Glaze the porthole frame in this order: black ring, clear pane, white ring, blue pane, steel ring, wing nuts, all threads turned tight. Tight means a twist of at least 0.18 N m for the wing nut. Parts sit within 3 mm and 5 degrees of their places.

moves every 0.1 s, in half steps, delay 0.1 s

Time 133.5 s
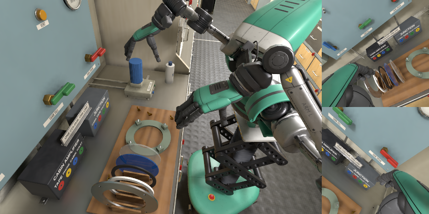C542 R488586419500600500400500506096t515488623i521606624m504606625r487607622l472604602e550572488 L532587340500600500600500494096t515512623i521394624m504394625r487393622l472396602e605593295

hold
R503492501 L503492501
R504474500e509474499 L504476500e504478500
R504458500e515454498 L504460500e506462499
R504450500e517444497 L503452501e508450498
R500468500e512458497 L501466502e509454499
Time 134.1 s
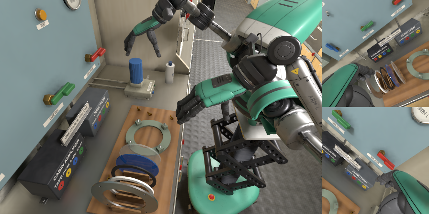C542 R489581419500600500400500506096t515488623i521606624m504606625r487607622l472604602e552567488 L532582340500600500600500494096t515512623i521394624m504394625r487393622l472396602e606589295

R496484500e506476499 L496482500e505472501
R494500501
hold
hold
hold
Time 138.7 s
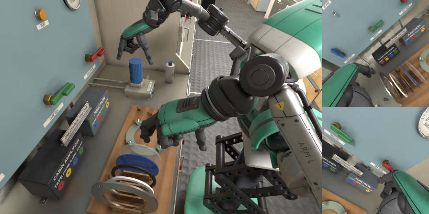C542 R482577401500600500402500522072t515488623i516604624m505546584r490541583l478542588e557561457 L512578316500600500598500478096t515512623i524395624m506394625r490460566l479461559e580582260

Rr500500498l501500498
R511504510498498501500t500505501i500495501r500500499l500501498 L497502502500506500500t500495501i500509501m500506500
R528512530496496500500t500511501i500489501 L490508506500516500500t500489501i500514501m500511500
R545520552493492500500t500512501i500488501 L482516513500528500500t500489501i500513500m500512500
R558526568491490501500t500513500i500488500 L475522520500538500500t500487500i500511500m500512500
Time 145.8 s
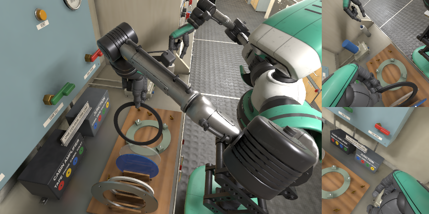C542 R524597447500597476400499496009t515530624i515563626m507544575r490540566l479539559e606589510 L489591363497597477483477404000t515459624i524447625m506446625r490457556l478458551e543558293

L516538584480500505500e462508561
L512544570481500504500e458526554
L511546557485500502500e441568542
L504532530491500501500e452572522
L500514507e478538506
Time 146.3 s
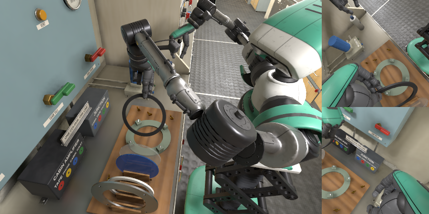C542 R524597447500597476400499496009t515530624i515563626m507544575r490540566l479539559e606589510 L493601382494592461484460410000t515459624i524447625m506446625r490457556l478458551e531563309

Le497506499
hold
L502498499
hold
hold
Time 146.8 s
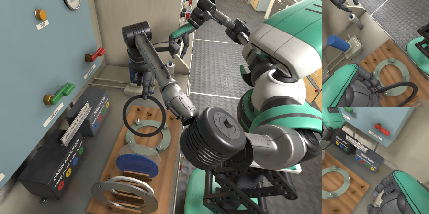C542 R524597447500597476400499496009t515530624i515563626m507544575r490540566l479539559e606589510 L492602382493592461484460410000t515459624i524447625m506446625r490457556l478458551e528568310

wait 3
L502498499
L502498499
Lt507461476i494521489
hold
hold
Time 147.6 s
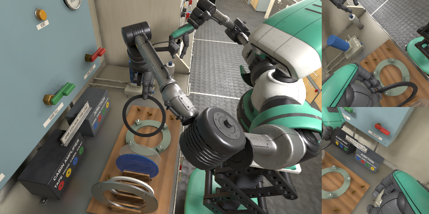C542 R524597447500597476400499496009t515530624i515563626m507544575r490540566l479539559e606589510 L492602382493592461484460410000t515459624i524447625m506446625r490457556l478458551e528568310

L500512504498498501500
L501526509
L501536513
L501536513
L503536512
L503536512502498499500e490520503
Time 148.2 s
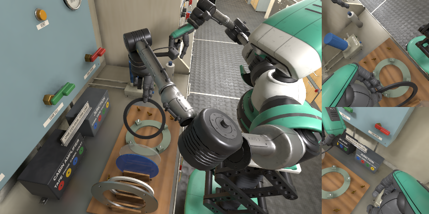C542 R524597447500597476400500496009t515530624i515563626m507544575r490540566l479539559e606589510 L493608384493591460485459410000t515459624i524447625m506446625r490457556l478458551e527570310

L503536512e490528499
L500536512e485540502
L501534509501498502500e487540498
Re504496500 L502532508
L503520505500498500500
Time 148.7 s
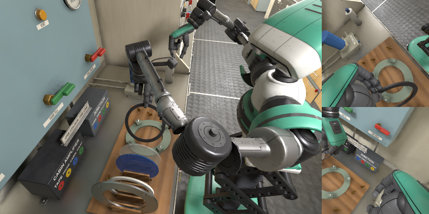C542 R524597447500597476400499496009t515530624i515563626m507544575r490540566l479539559e606589510 L493617387494592461486460409000t515459624i524447625m506446625r490457556l478458551e525577311

hold
hold
L500500500
hold
hold
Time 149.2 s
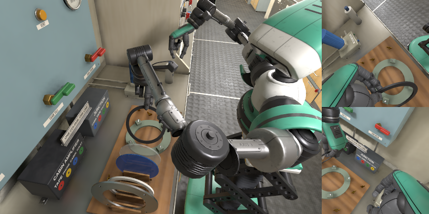C542 R524597447500597476400499496009t515530624i515563626m507544575r490540566l479539559e607589510 L493620388494592461487460409000t515459624i524447625m506446625r490457556l478458551e524579311

hold
L502502499t503478490i497511495m499511494
Lt500499500i500501500m500501500
Lt500501500i500499500m500499500
Lt500501500i500498500m500498500
Lt500501499i500498499m500498499
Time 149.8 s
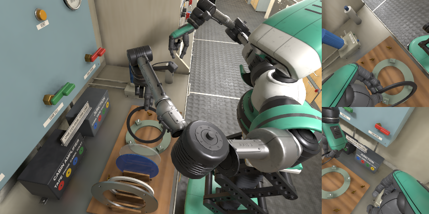C542 R524597447500597476400499496009t515530624i515563626m507544575r490540566l479539559e607589510 L493620388494592461487460409001t515462625i525446626m507445626r490457556l478458551e524579311

Lt500501500i500497500m500498500
Lt500508500i500491500m500492500r500502504l500501503
Lt500514500i499487500m500487500r500501503
Lt500517500i499484500m500484500r500502507l501502506
Lt500514500i499486500m499486500r500501504
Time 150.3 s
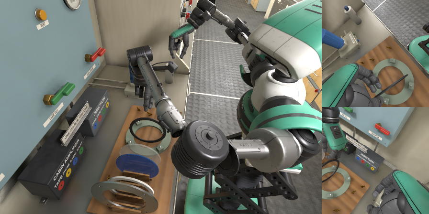C542 R524597447500597476400499496009t515530624i515563626m507544575r490540566l479539559e607589510 L493620388494592461487460409013t515467624i525439625m507439625r490458558l478459552e524579311

Lr500500504l500500503
L499502491503500501500t500494500i500504500m500505500r500501504l500500503
L495506468509500499500i500504500m500505500e514496461
L491512438520502498500i500504500m500505500e530492426
L486518408530502496500i500504500m500504500e546500398
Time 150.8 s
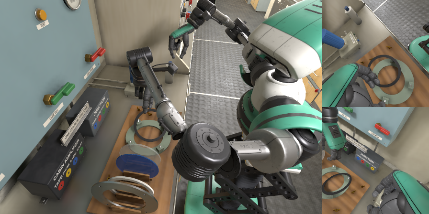C542 R524597447500597476400499496009t515530624i515563626m507544575r490540566l479539559e607589510 L493621386494593463487462408033t515476625i524428625m506428625r490460566l478461559e525579308

L485524390536502494500m500504500e558510388
L484526385538502493500i501500500m500501500e568518391
L485524397535502495500t501489497i500504499m500504498r500500498l501500499e562520413
L487520417527502495500t500499500i500501500m500501500r500499500l501500500e550516439
L491514442519502496500t500493498i499504499m500504499r500500499l500500499e534510463
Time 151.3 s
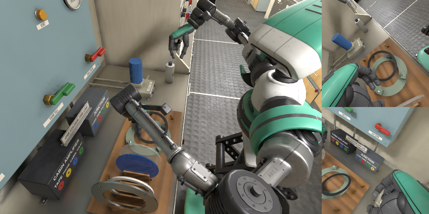C542 R524597447500597476400499496009t515530624i515563626m507544575r490540566l479539559e607589510 L489627361498600491484491402025t515471624i524431625m506432625r490460566l479461559e540581282

L497508472t499506501i500500501m500499501r500500501l500500501
L498500492502500499500
R500500500 L500500500500500500500
hold
hold
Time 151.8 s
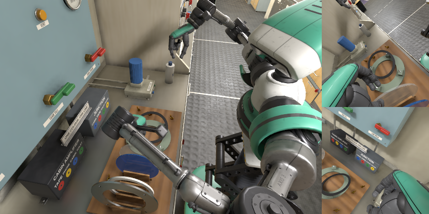C542 R524597447500597476400499496009t515530624i515563626m507544575r490540566l479539559e606589510 L488629354500600500483500401026t515474624i524433626m506433625r490460566l479461560e544583277

L500516500
L501536502499500498500e496496505
L501546502e498494504
L498538501e499492503
L500526500e499494503
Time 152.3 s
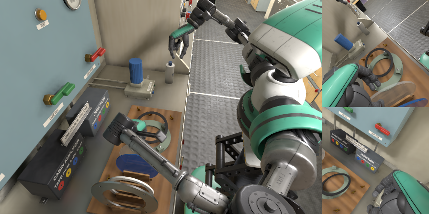C542 R524597447500597476400499496009t515530624i515563626m507544575r490540566l479539559e606589510 L488636354500600499483500401026t515474624i524433626m506433625r490460566l479461560e544582277

hold
hold
hold
hold
Lt500496500i500506500m500504500
Lt500495500m500505500
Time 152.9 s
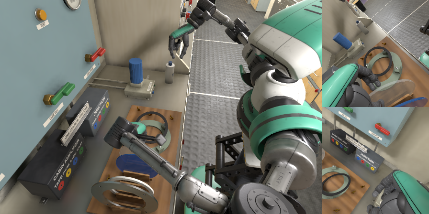C542 R524597447500597476400499496009t515530624i515563626m507544575r490540566l479539559e606589510 L488638354500600500483500401026t515474624i524433626m506433625r490460566l479461560e544581278

Li500506499m500505500
Lt500496500i500507499m500505500
Lt500497500m500505500
Lt500497500i500504500m500505500
Lt500496500i500504500m500505500
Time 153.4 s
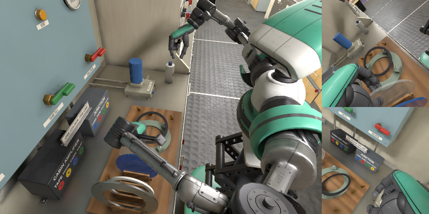C542 R524597447500597476400500496009t515530624i515563626m507544575r490540566l479539559e606589510 L488638354500600500483500401011t515468624i524443625m506441625r490460566l479461560e544581278

Lt500496500i500504500m500505500
Lt500496500i500504500m500505500
Lt501496499i499501500m500502499
Lt502479492i497509496m499509495r500500498l500500498
Lt505465482i496516492m498515490r500500497
Lt506460476i496520489m498519487r500500497l501500497
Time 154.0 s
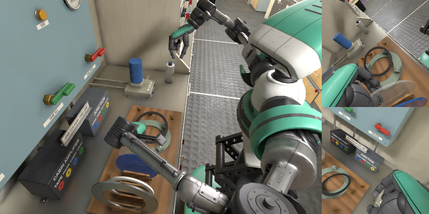C542 R524597447500597476400499496009t515530624i515563626m507544575r490540566l479539559e606589510 L488638354500600500483500401002t515463624i523447625m506447625r490460566l479461559e544581278

Lt506462477r500500497
L500490500t505461477i494520490m496520488r500500497l501499497
L500470500i496521489r500500497
L500446500r500500497l500500498
L502432499r500500497l500500498
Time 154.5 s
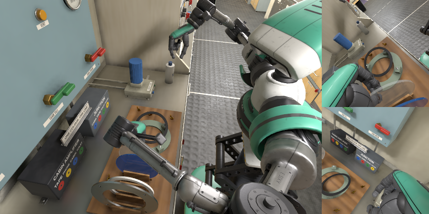C542 R524597447500597476400500496009t515530624i515563626m507544575r490540566l479539559e606589510 L488636354500600500483500401000t515462623i524447625m506447625r490460561l479460555e544581278

L503426512496500500500
L507430543483500503500r500499498l500499498
L511448580468500505500
L518486615455500506500
L520514621453500507500r499499499l500499499
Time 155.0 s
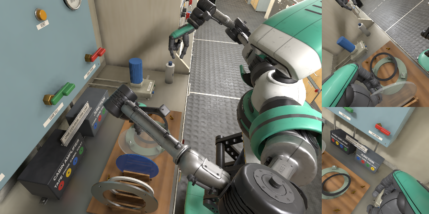C542 R524597447500597476400500496009t515530624i515563626m507544575r490540566l479539559e606589510 L489621359499600493483493402000t515462623i524447625m506447625r491459558l479459552e541571285

L515520591465500507500
L510512555478500506500
L507510535486500504500r500499499e476510542
L509510534487502501500e459554529
L507510535487502501500e444604520
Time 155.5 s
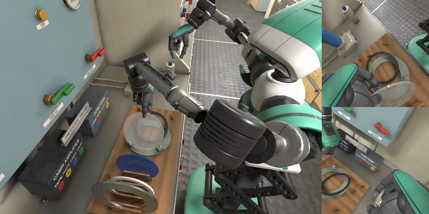C542 R524597447500597476400499496009t515530624i515563626m507544575r490540566l479539559e606589510 L492623381494592462484461409000t515462623i524447625m506447625r490458556l478458551e533562308

L503506524489500502500e451608516
L498502508e477564505
L500498500499498503500
hold
L502496499
